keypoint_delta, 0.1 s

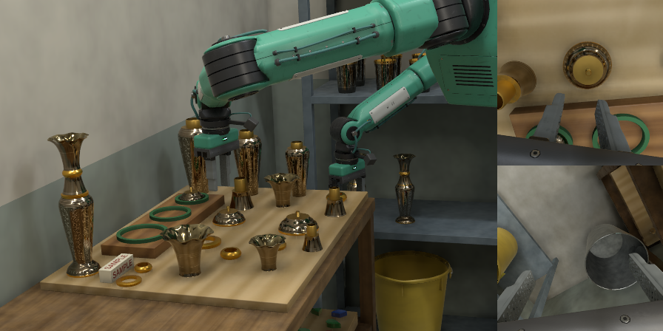R 240 648 2118, 0 100 0, -67 0 -74, 110. L -96 468 1751, -1 100 0, -58 -1 -82, 36. Base. Camera 1394, -1 24 97, 100 6 0

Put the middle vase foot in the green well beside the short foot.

R500500500500500501499500501 L515515481502501500502501500 B500500500
